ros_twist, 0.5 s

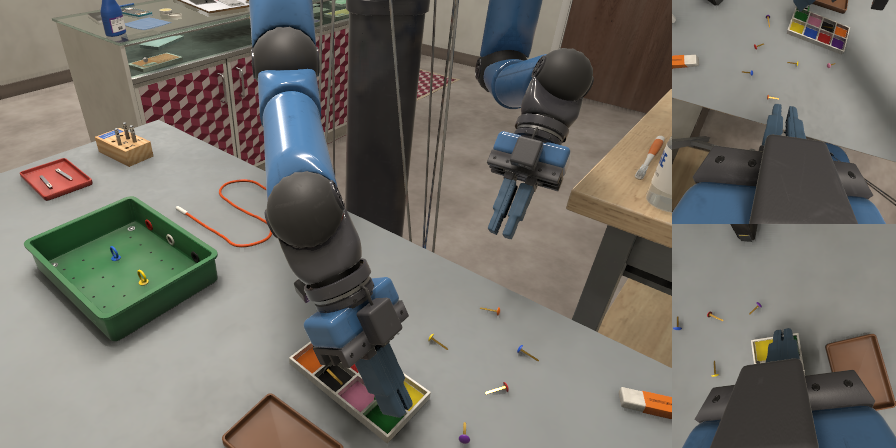R 721 -46 43, 39 42 -82, 73 -68 0, 2. L 488 119 105, 56 -37 -74, -56 -83 0, 9. Camera 1058 -110 503, -82 0 -57, 0 100 1

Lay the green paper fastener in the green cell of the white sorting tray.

right_twist: {linear: {x: 0.001, y: -0.002, z: -0.036}, angular: {x: 0.00, y: 0.00, z: 0.00}}
right_gripper: {position: 0.000}
left_twist: {linear: {x: 0.000, y: 0.000, z: 0.000}, angular: {x: 0.00, y: 0.00, z: 0.00}}
left_gripper: {position: 0.010}
